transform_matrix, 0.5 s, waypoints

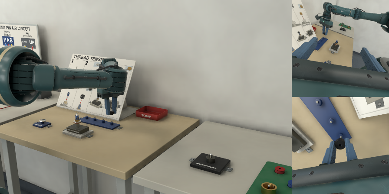R 554 -269 72, -2 -1 -100, 85 -52 -2, 23. L 456 165 242, -3 -100 -7, -100 2 6, 110. Base. Camera -757 -913 574, 90 33 -29, 34 -94 -1
right matrix: 0.524 0.851 -0.025 0.554 0.851 -0.525 -0.009 -0.269 -0.020 -0.017 -1.000 0.072; gripper: 0.023
left matrix: 0.058 -0.998 -0.028 0.456 -0.072 0.024 -0.997 0.165 0.996 0.059 -0.070 0.242; gripper: 0.110
base: 0.000 0.000 0.000

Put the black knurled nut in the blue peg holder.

right matrix: 0.554 0.832 -0.017 0.553 0.833 -0.554 -0.006 -0.269 -0.014 -0.011 -1.000 0.054; gripper: 0.000
left matrix: 0.057 -0.998 -0.028 0.456 -0.071 0.024 -0.997 0.165 0.996 0.059 -0.070 0.242
